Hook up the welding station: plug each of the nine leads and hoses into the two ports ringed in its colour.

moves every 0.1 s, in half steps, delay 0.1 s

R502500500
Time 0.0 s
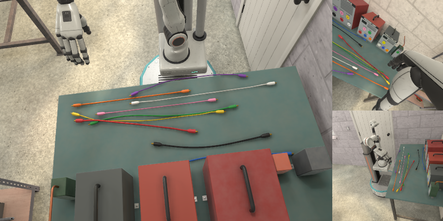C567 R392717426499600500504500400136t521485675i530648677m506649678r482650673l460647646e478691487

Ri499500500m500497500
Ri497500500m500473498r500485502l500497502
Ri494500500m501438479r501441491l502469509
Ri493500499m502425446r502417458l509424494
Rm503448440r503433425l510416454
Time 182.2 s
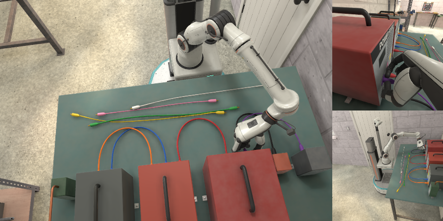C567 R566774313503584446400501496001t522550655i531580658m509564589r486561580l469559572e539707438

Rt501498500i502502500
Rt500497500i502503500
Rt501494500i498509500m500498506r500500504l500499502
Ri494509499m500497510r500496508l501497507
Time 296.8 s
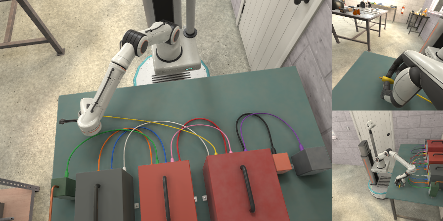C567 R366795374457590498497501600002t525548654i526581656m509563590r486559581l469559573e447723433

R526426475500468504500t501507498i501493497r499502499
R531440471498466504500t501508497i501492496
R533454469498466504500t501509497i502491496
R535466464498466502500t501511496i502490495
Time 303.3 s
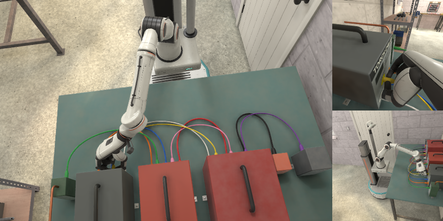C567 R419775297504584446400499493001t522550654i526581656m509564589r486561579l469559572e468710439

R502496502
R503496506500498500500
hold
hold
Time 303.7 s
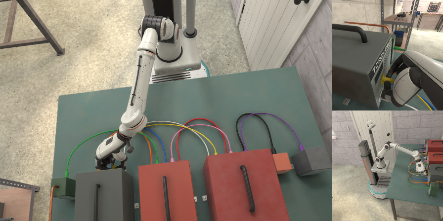C567 R419775297504584446400499492001t524550654i526581657m509564589r486561579l469559572e468709440

Rt502512494i503487493
R502494502t501504498i501495498
Rt500499500i500501500
Rt500499500
Rt500499500i500501500
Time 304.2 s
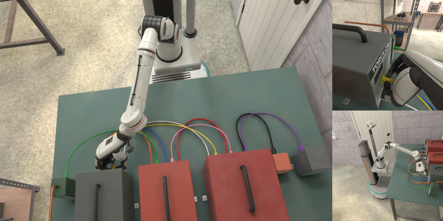C567 R419775298504584446400499492003t524549655i526582657m509564589r486561579l469559572e468709440

Rt500498499i500502499
Rt500494500i499506499m500499503r500499502l500499502
R500494504i499508499m500499508
R499480512t501497500i499505500m500497510r500497508l501497507
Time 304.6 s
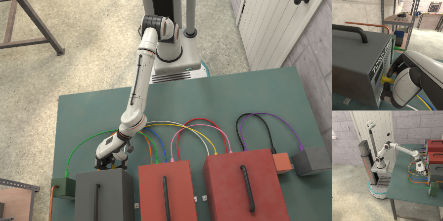C567 R419774298504584446400499492010t524544654i525587656m509563591r486561581l468559573e468709440

R498462524t501500500m500499510r500498505l501499504
R496444543m499500507r500498509l501498507
R492436559502500500500t500498500i500502500m499501505r500499507l501499506
R491432573502498500500t500496500i500504500r500499506l501499505
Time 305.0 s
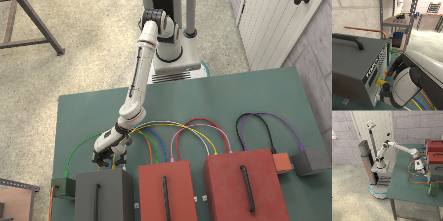C567 R419766304504584446400499492012t524543654i525591656m509561603r486558590l469556581e469705445

R490434579504498500500
R490434583504498500500m500500501
R490438583504498500500t500498500
R490442583t499493501i499506500l500500501
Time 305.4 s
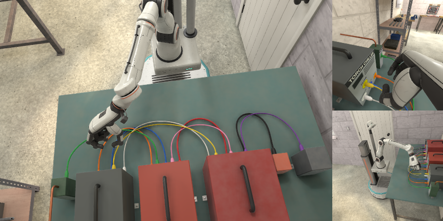C567 R416750324505585447400499490018t524539654i525595656m509562605r486557594l470555584e471695465

R490444581504498500500t497489509i497512509
R491452571t496487516i497516519
R494460557t498489518i498511518
R496470543t501494512
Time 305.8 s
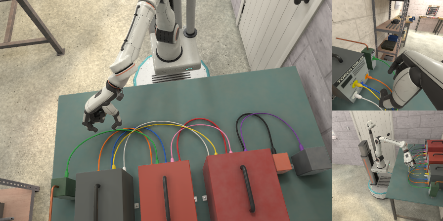C567 R415740339505585448401499489043t520523671i521612675m509562605r486557594l469555585e474692479

R497480530504498500500t501498505i500501503
R498492516t501498502
R498496504t501500500
Rt500499500
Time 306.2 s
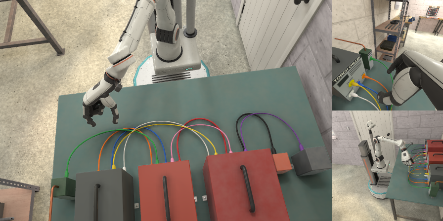C567 R414737343506586449401500488046t522521677i521614678m509562605r486557594l469555585e475691482

Rt499499500
hold
hold
hold
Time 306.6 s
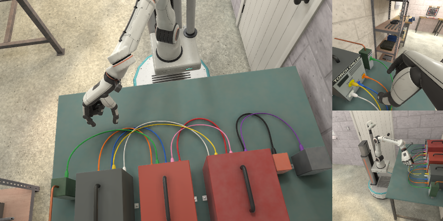C567 R414737343506586450401500488047t521520677i521614678m509562605r486557594l469555585e474691482

hold
hold
hold
hold
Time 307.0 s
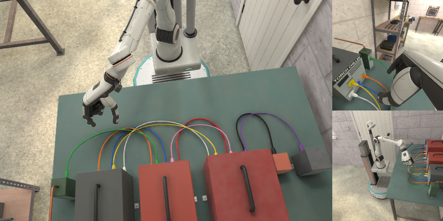C567 R414737343506586450401500488047t521520677i521614678m509562605r486557594l469555585e474691482

done
